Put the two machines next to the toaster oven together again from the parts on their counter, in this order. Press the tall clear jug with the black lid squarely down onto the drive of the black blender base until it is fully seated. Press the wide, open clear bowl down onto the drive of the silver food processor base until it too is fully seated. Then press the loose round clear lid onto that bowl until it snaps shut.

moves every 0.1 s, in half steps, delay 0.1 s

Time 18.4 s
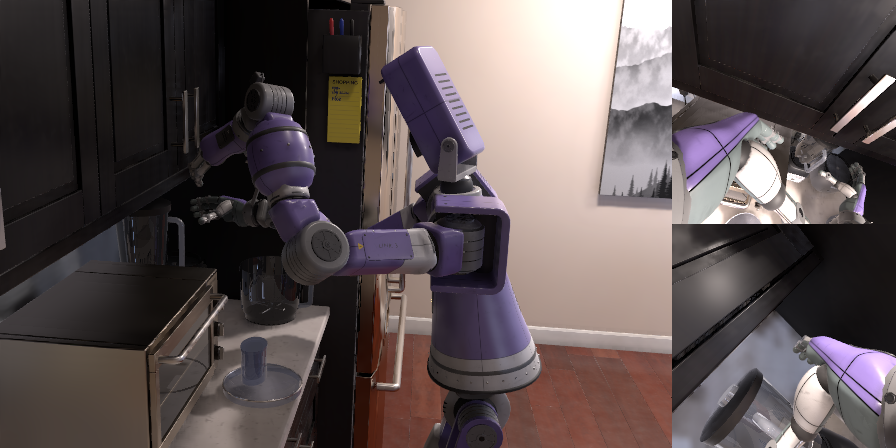C516 R420615684406519471470499596096t515467609i521629607m504627610r487628607e519647713 L447571619501562578594473520096t515512623i521394624m504394625r487393622e494596550

R549496517
R524500509
R507500503
hold
hold
R522480487493500489500t500504504i500495504m500496504r500495504
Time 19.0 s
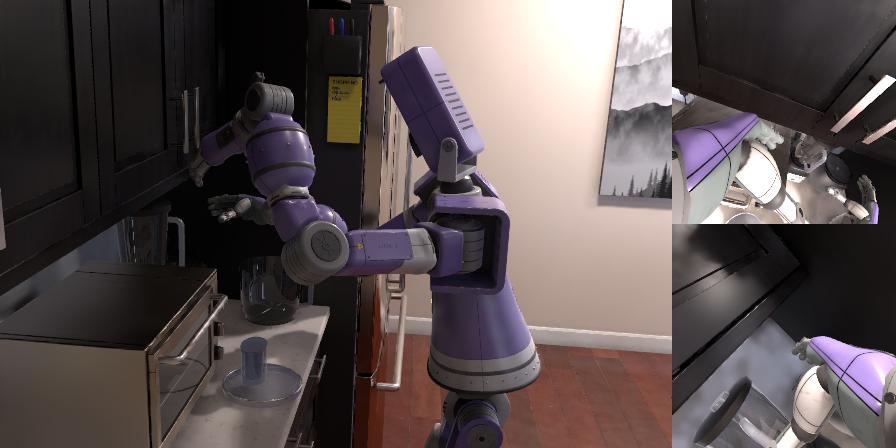C516 R429614687406519471470499596096t515466609i521627610m504627610r487628607e525650719 L446571619501562578594473520096t515512623i521394624m504394625r487393622e494596550

R545460472489498479500t500510507i500489508m500491508r500490508
R561450470487492473500t501512508i500487509m500489509r500488509e463468484
R564454477485486471500i500487509m500488509r500488508e467464492
R565462493485478473500t500505503i500488507m500487507r500487507
R562472506485474477500t500503502i500488506m500487506r500488505
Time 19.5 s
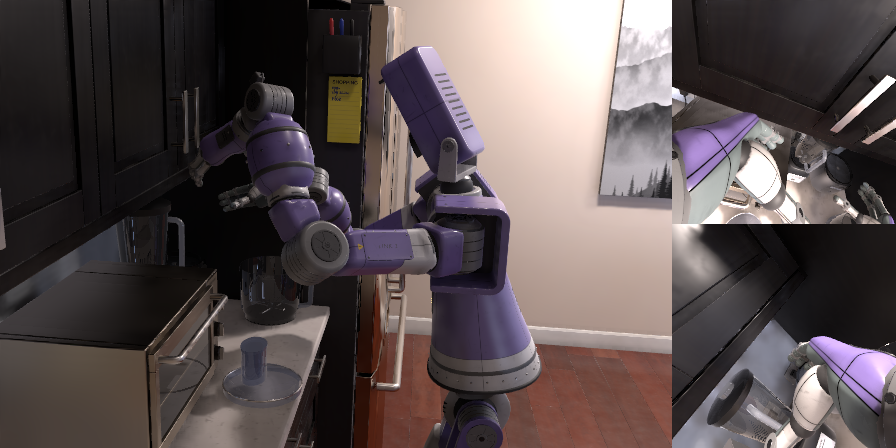C516 R440606682412531464467514593096t515477617i521614619m504617620r487616617e518645716 L446571619501562578594473520096t515512623i521394624m504394625r487393622e494596550

R561486519486470482500t500503502i500487504m500487503r500489503
R558496526489468485500t500505503i500490502m500489501r500490501e528500545
R557512537492466488500t500508504i500491501m500488500r500488500e557504575
R558526545495464492500t500510504i500490500m500488500r500488500e586508590
R558542550499464497500t500512503i500489500m500488500r500488500e606528576
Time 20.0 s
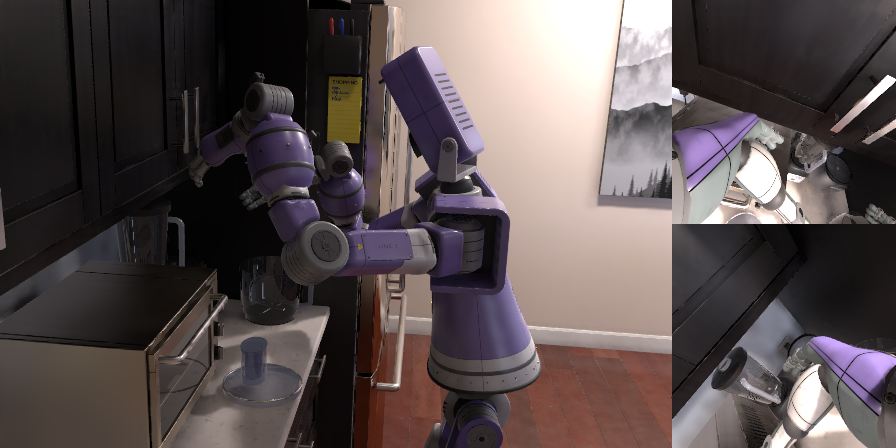C516 R457603686431539439447530579096t515484621i521596626m504597625r488598621e524643725 L446571619501562578594473520096t515512623i521394624m504394625r487393622e494596550

R557552552504464500500t500511501i500490499m500488500r500488500
R551564551514466503500t500509500i500489499m500489500r500489500
R542570552521470506500t500511500i500495500m500495500r500495500
R531574548527478508500t500513500i500495500m500496500r500497500
R522574545531484508500t500513500
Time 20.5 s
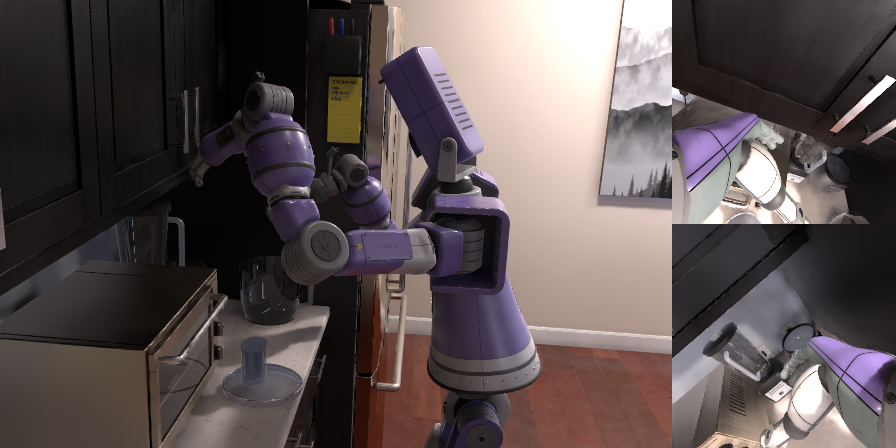C516 R472618698452544424425524561064t515501624i521581625m504580625r488580621e553653738 L446570619501562578594473520096t515512623i521394624m504394625r487393622e494596550

R512570537534488506500t500505500i500496500m500498500
R506564530536490507500t501518499i500488499m500494499
R502558524536494505500t500503500i500500501m499500500
R500554522537496503500t500512499i500496500m500498500
R497548518538498502500t499495500i500507500m500503500
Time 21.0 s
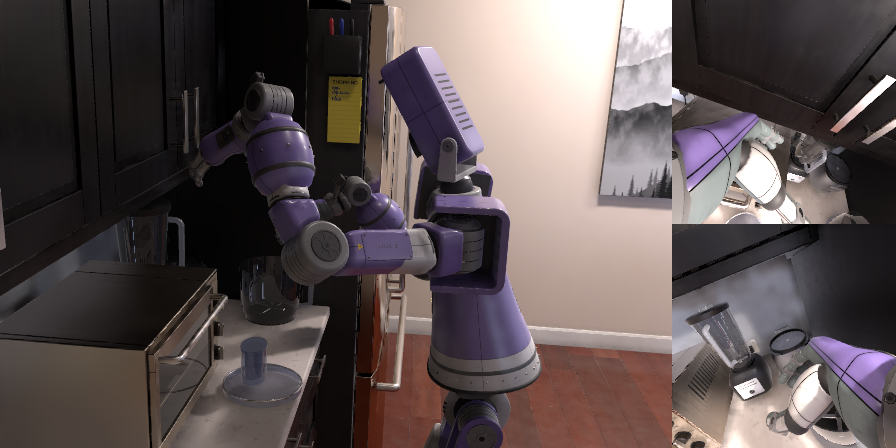C516 R475636708457563435417501556039t516520624i521572625m504575625r488579621e571657738 L446571619501562578594473520096t515512623i521394624m504394625r487393622e494596550

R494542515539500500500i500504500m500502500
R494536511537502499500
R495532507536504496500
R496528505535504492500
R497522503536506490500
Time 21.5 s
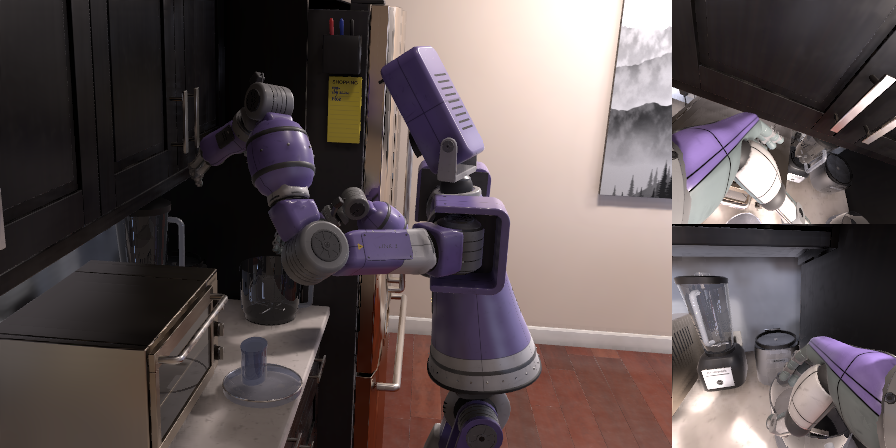C516 R474648713457581460417483554048t515515624i521578626m504578625r488579621e574656740 L446571619501562578594473520096t515512623i521394624m504394625r487393622e494596550

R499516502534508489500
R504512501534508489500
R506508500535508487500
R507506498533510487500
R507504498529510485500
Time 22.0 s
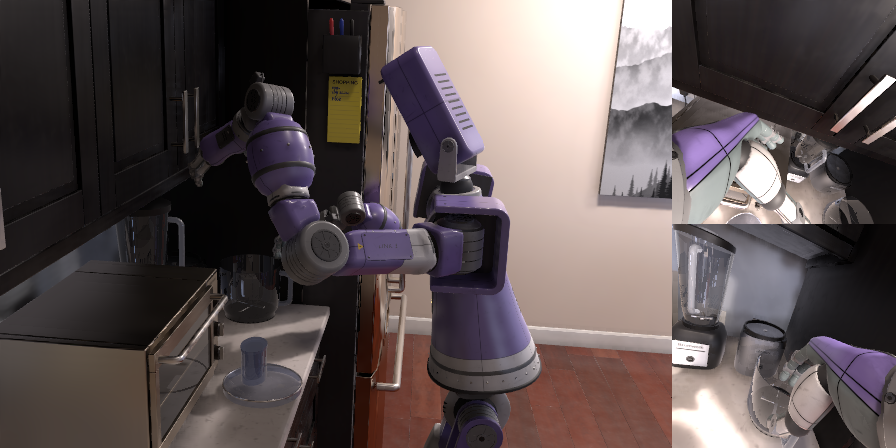C516 R475653715464593491419474552048t515515624i521579626m504578625r488579621e567653742 L447571619501562578594473520096t515512623i521394624m504394625r487393622e494596550

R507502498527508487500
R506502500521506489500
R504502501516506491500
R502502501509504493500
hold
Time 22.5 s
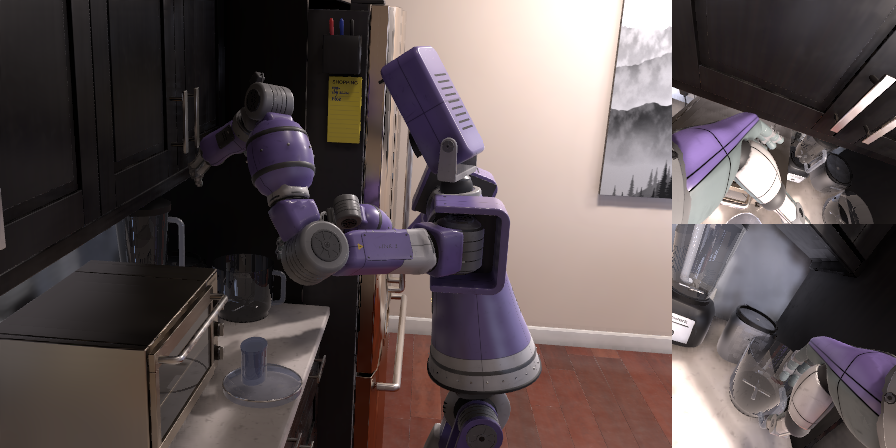C516 R477653716474596514420471552048t515515624i521579626m504578625r488579621e558652741 L446571619501562578594473520096t515512623i521394624m504394625r487393622e494596550

hold
hold
R471496504t500505500i500495500m500496500r500495500
R441494508
R422494509500502500500t500505500i500495500m500496500r500495500
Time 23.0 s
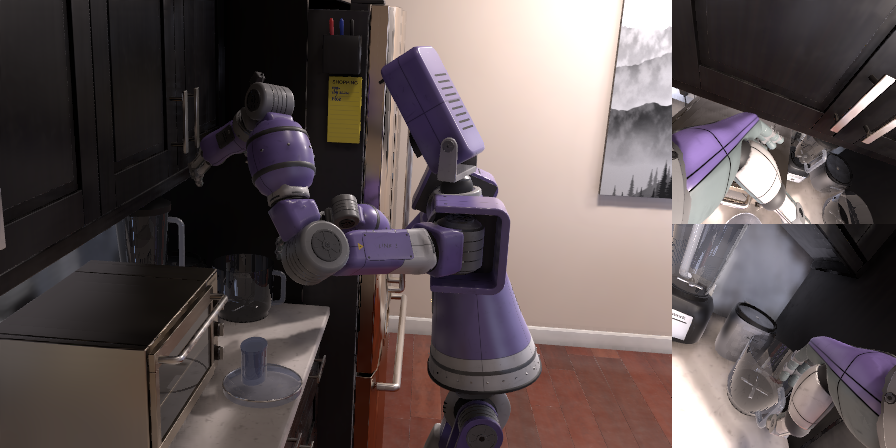C516 R475653716476596516419471552047t515516624i521578626m504578625r488579621e555652740 L447570619501562578594473520096t515512623i521394624m504394625r487393622e494596550

R422500509499504502500t500504500i500494500m500496500r500495500
R435522507499508502500t500503500m500496500r500495500
R456548505501508503500t500503500m500496500
R476568502501508503500i500497499m500499500
R493578502501506503500t501513497i500492498m500497499e525522490
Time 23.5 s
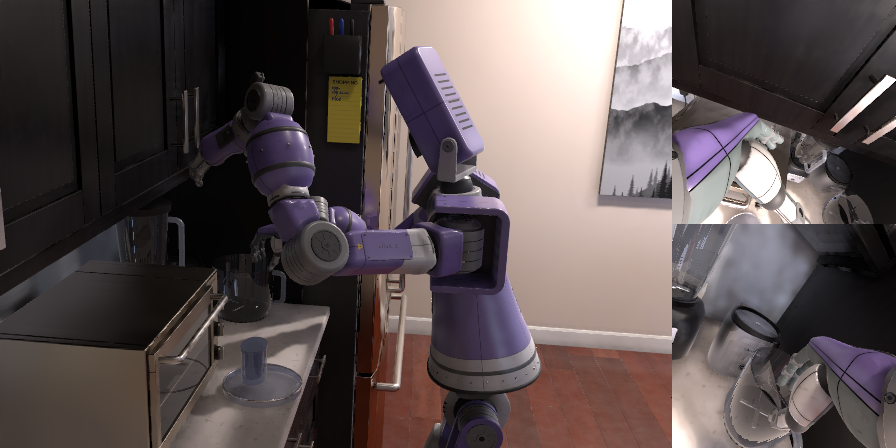C516 R457657718476596517422471556033t515522624i521569626m504571625r488570622e544653734 L446571619501562578594473520096t515512623i521394624m504394625r487393622e494596550

R500578500500504500500t500499500i500499500m500501500e530520494
R502572501500502500500t501508499i500496500m500497500e527516495
R500558500t500495502i500505501m500500501
R500542500
R500520500
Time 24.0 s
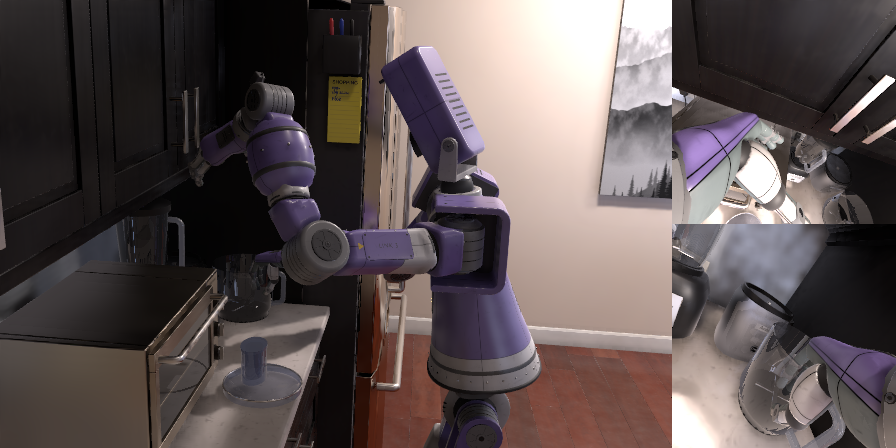C516 R456676718477596518424471558023t516529623i521565625m504569625r488570621e550658732 L447571619501562578594473520096t515512623i521394624m504394625r487393622e494596550

hold
hold
hold
Rt500507500m500495500r500495500
hold
R500500500m500495500r500495500
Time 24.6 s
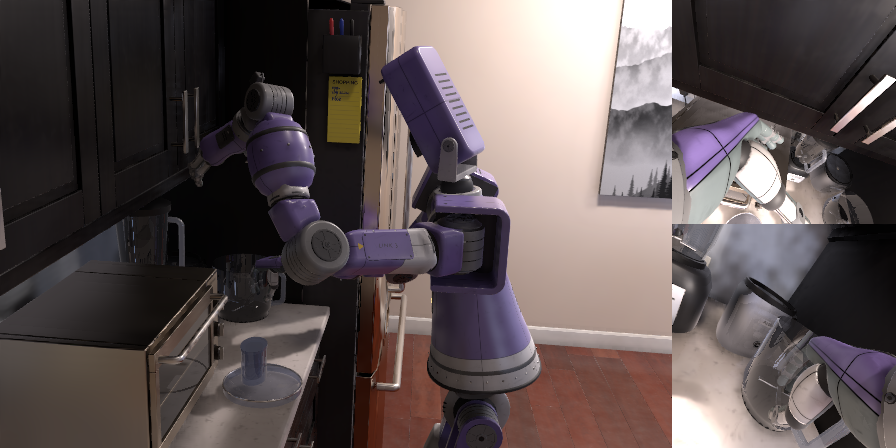C516 R456678718477596518424471558028t515525625i521569625m504569625r488569622e551659731 L446571619501562578594473520096t515512623i521394624m504394625r487393622e494596550

Rt500506500m500495500r500495500
Rt500505500m500495500r500495500
Rt500505500m500495500r500495500
Rt500505500m500495500r500495500
Rt499505500m500495500r500495500
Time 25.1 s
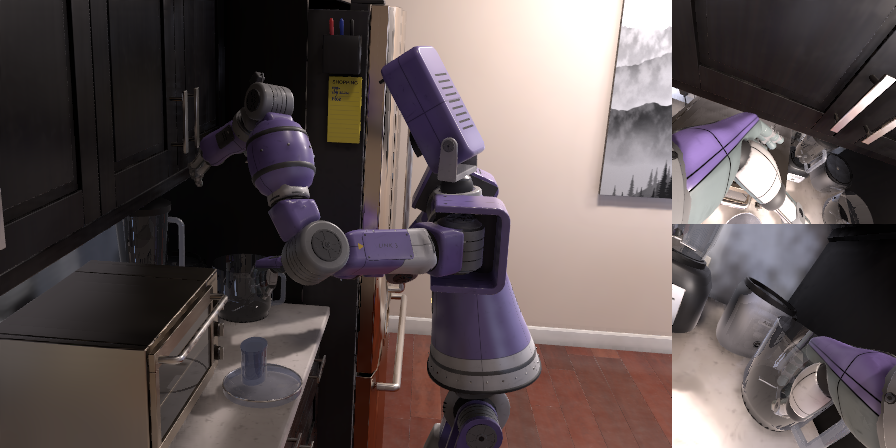C516 R456678718477596518424471558015t516535625i521569625m504560625r488561622e551659731 L446571619501562578594473520096t515512623i521394624m504394625r487393622e494596550

Rt499505500m500495500r500495500
Rt500505500m500494500r500495500
Rt500503499m500499500r499500500
Rt501515494i500492498m500497498r500502500
Rt503527487i499485496m501494496
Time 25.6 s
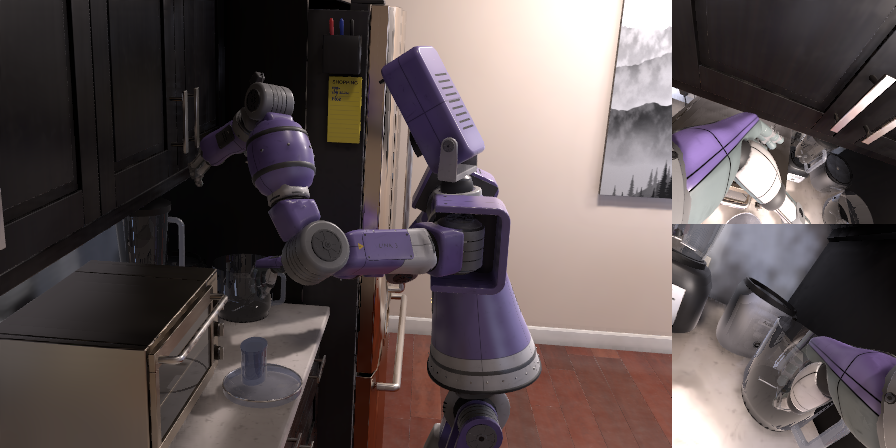C516 R456678718477596518424471558007t515540625i521569625m504554626r487555622e551659731 L446571619501562578594473520096t515512623i521394624m504394625r487393622e494596550

Rt505535481i499481494m501491494
R503488497i500488496m501489494r500497499
R511468489i500495498m500488493r501494497
R518440481t503531483i500495499m500487493
R527416474t503532483
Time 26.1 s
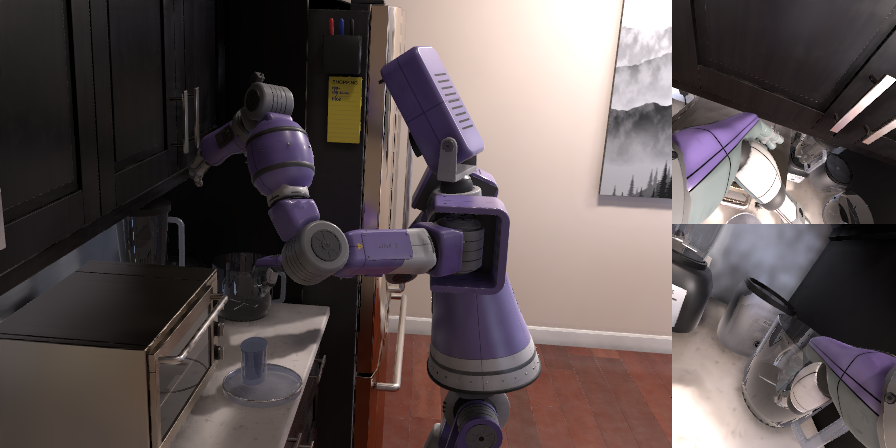C516 R457677717477596517424472558000t516544624i521558622m505554625r487557622e551658731 L446571619501562578594473520096t515512623i521394624m504394625r487393622e494596550

R527404478r500497499
R519396490502496501500i500493498e466472511
R506396502502492501500e459462517
R496394509504490501500e456458515
R483396511504488501500e451456511
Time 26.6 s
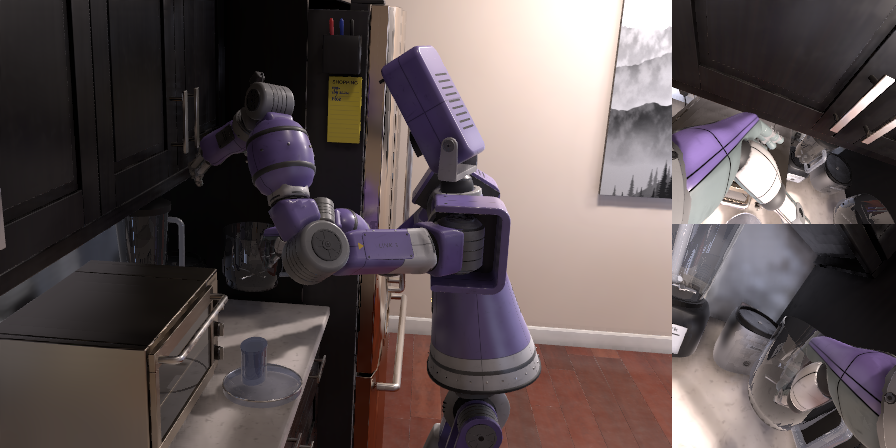C516 R462653714476596516422472556000t516545624i520560623m504554625r488554621e543653733 L446570619501562578594473520096t515512623i521394624m504394625r487393622e495596550

R469400508501484503500e448452506
R453420506502480501500e454456502
R438448506502478501500e462466498
R436480506501482503500t501530483i500492497e476480495
R441500503503484503500
